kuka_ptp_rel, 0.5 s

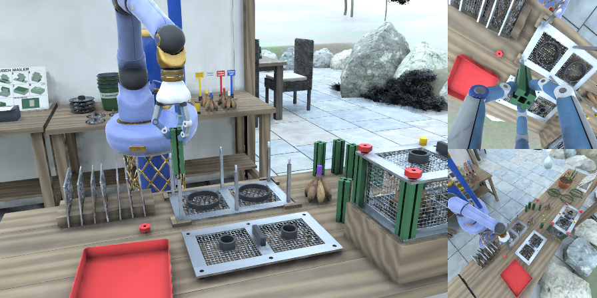R joints -15 32 18 85 -11 65 -74, 512 234 269, 0 -1 -100, -33 94 -1, 26, tips 0 -19 144, 20 10 145, -20 10 145. Torso joints 583. Base. Camera 1548 436 584, -94 -7 -33, -6 100 -3

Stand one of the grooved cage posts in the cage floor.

PTP_REL {A1 -0.29, A2 1.90, A3 -0.37, A4 1.91, A5 -0.76, A6 -3.71, A7 0.70}
GRIP(11.2)
SET_thumb({thumb_x 0.0, thumb_y -0.8, thumb_z 0.9})
SET_index({index_x 0.1, index_y 1.0, index_z 0.1})
